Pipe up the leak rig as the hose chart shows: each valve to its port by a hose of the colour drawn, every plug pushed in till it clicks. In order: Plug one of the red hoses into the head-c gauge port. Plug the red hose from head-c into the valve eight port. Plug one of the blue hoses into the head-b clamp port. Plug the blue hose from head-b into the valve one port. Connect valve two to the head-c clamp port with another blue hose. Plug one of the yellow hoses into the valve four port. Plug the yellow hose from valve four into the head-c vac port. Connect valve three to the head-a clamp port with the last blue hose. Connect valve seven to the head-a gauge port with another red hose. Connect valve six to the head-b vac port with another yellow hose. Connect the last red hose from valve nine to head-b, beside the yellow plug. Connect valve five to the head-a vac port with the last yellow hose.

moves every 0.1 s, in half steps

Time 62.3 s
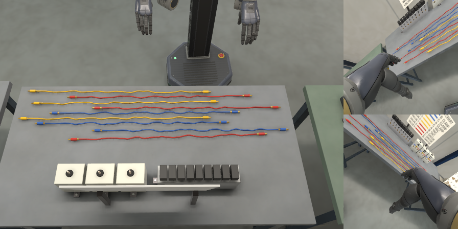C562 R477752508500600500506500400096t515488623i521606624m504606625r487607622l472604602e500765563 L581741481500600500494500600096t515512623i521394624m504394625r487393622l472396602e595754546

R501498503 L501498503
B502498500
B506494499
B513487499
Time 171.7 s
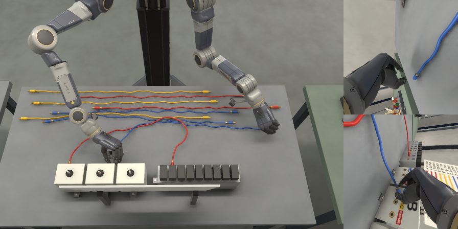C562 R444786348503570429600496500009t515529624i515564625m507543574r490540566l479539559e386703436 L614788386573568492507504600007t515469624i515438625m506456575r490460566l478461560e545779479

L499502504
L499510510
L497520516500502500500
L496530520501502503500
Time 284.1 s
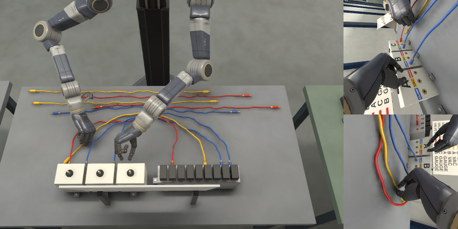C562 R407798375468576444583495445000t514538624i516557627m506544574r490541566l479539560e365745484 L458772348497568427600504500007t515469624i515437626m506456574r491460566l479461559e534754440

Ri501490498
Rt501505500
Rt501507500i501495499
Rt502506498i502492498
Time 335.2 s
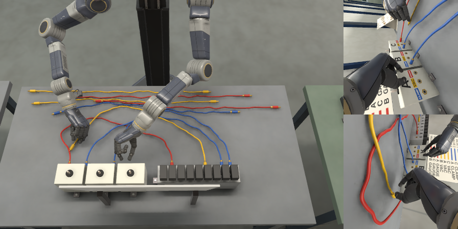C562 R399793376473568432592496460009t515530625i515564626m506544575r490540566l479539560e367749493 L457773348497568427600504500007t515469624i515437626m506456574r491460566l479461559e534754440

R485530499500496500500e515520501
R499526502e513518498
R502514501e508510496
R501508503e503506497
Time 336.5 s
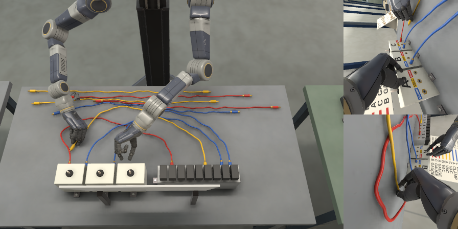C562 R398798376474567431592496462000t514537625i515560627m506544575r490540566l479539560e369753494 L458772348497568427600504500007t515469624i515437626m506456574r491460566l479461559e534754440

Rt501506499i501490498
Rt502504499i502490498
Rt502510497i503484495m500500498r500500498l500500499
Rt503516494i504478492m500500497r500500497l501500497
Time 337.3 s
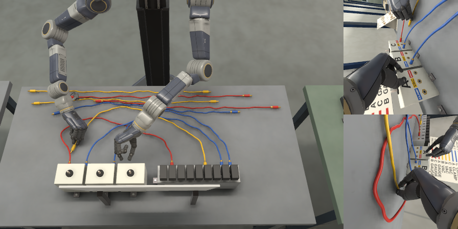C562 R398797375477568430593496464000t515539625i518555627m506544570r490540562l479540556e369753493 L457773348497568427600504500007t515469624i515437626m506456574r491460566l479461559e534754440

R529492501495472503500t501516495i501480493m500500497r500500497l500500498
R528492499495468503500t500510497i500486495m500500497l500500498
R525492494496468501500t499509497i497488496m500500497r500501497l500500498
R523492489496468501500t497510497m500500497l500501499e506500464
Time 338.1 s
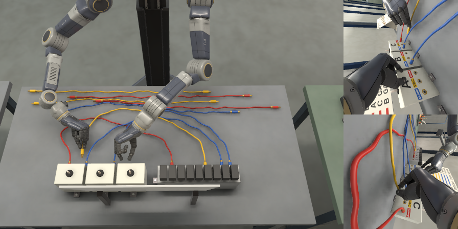C562 R407792368506562422600496505000t514538625i516555626m506544564r490542557l479541552e372752480 L457773348497568427600504500007t515469624i515437626m506456574r491460566l479461559e534754440

R504476461
R503480467498500499500
R501486479
R500492487
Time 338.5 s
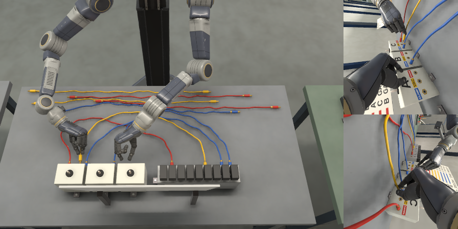C562 R407788360507562422600496505000t514538625i516555626m506544564r490543557l479541552e372749473 L458773348497568427600504500007t515469624i515437626m506456574r491460566l479461559e534754440

R501496496
hold
hold
hold
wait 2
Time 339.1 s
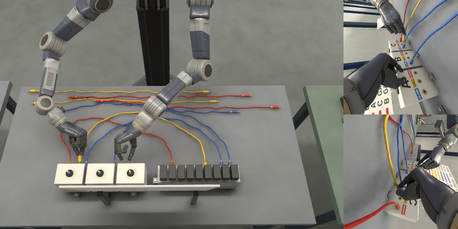C562 R407788360507562422600496505000t514538625i516555626m506544564r490543557l479541552e373749472 L458773348497568427600504500007t515469624i515437626m506456574r491460566l479461559e534754440

hold
hold
R503496497502508501500
R503494491502516501500e494492498
R504494489500514500500e494490494
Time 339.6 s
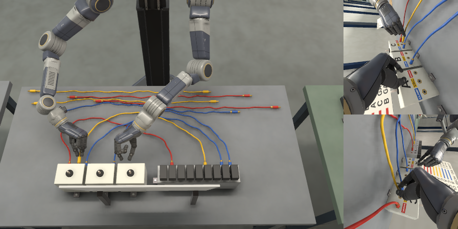C562 R407788358502563422600496499000t514538625i516555626m506544564r490543557l479541552e372749472 L457773348497568427600504500007t515469624i515437626m506456574r491460566l479461559e534754440

R504494489500510500500e499494491
R503496492
hold
hold
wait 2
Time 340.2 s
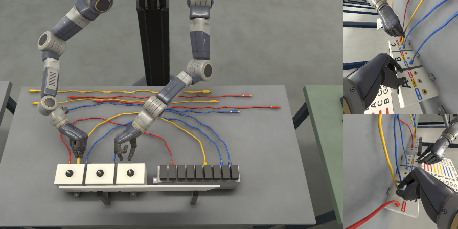C562 R407787356499563422600496495000t514538625i516555626m506544564r490543557l479541552e372748471 L457773348497568427600504500007t515469624i515437626m506456574r491460566l479461559e534754440

R502498501
R503496499
R501496498
R501496496
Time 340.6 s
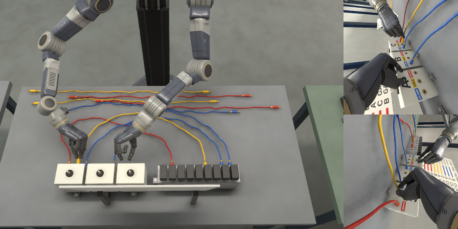C562 R407787356499563422600496495000t514538625i516555626m506544564r490543557l479541552e372748471 L458773348497568427600504500007t515469624i515437626m506456574r491460566l479461559e534754440

R502498494
R504498495
R503498497
R501498496
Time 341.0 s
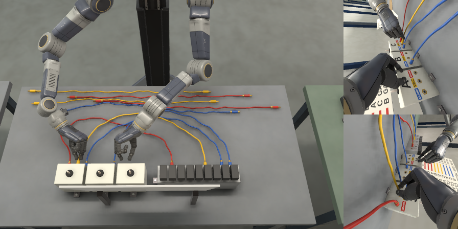C562 R407787354499563422600496495000t514538625i516555626m506544564r490543557l479541552e372747469 L458773348497568427600504500007t515469624i515437626m506456574r491460566l479461559e534754440

R501496496
R502496494
hold
R503498497t502510497i502487496m500500501r500500501
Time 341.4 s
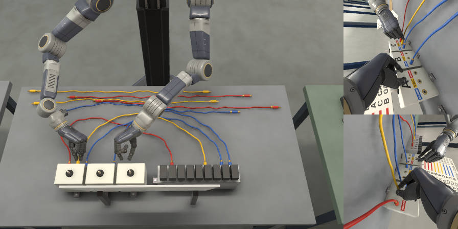C562 R407787354499563422600496495000t514538625i516555626m506544564r490543557l479541552e373747468 L457773348497568427600504500007t515469624i515437626m506456574r491460566l479461559e534754440

Rt502512496i502486495
Rt502513496i503485495
Rt502514495i503484494
Rt502515495i503482493m500500499
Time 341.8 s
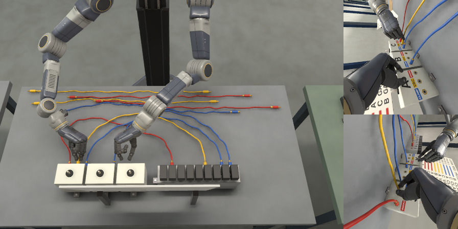C562 R407787353499563422600496495000t515539625i517555627m506544565r490542558l479541552e373747468 L457773348497568427600504500007t515469624i515437626m506456574r491460566l479461559e534754440

Rt502516495i502481493r500500499
Rt502516494i503479492
Rt503517494i504478492m500500501r500499500l500500501
R501498496t503519493i504477491r500500501
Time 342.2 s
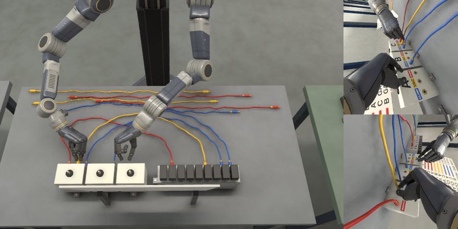C562 R407787353499563422600496495000t514538625i516555626m506544565r490542558l478541552e373747468 L458773348497568427600504500007t515469624i515437626m506456574r491460566l479461559e534754440

R501498492t503517494i504480492
R502496488t502511497i502486496m500500501r500500501
R503496486m500500502r500499502l501499501
R501496484t502512496i503485495l501499502
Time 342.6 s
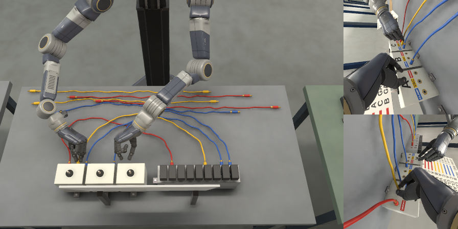C562 R407787352499563422600496495000t514538625i516555627m506544566r490542559l478541553e374747466 L457772348497568427600504500007t515469624i515437626m506456574r491460566l479461559e534754440

R499496483t502513495i503484494
R499496483t501515495i503483494
R501498485t501516494i502482493
R500498494t501517494i502481492r500500499l500501499
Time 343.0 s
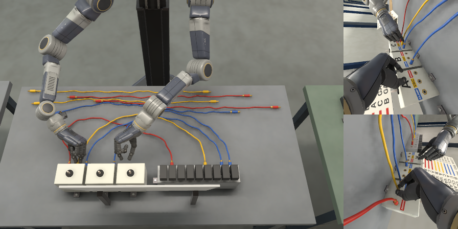C562 R407787350499563423600496495000t516538625i518555627m506544567r490541560l479540555e374746464 L457772348497568427600504500007t515469624i515437626m506456574r491460566l479461559e534754440

R501498504t501519494i502480492
R502500507t502520493i504478491m500500499r500501499
hold
Rt501521492i503476490m500500498r500501498l500500499
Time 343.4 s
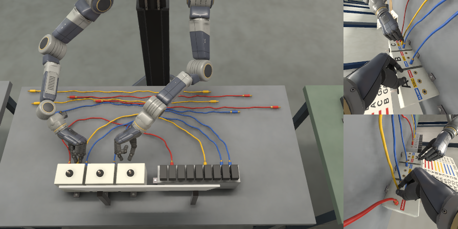C562 R407787351499563422600496495000t515538625i516555627m506544567r490542559l478541554e374747466 L458773348497568427600504500007t515469624i515437626m506456574r491460566l479461559e534754440

Rt503522491i505475489
R503498503t503523491i505474489m500500498l500500499
Rt502521492i504476490m500500499
Rt501510496i502488495m500500504r500499503l501500502
Rt500498499i499505500m500499507r500498504l501498506
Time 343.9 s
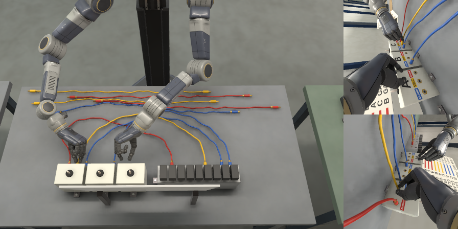C562 R407787351499563422600496495000t515538625i516555627m506544567r490542559l479541554e374747466 L458773348497568427600504500007t515469624i515437626m506456574r491460566l479461559e534754440

Rt500494499i499507499m500499508r500498507l500499504
Rt500493500i499507499m500500506l500500503
Rm500500502r500500504l500500502
Rt500498500i500502500m500500501
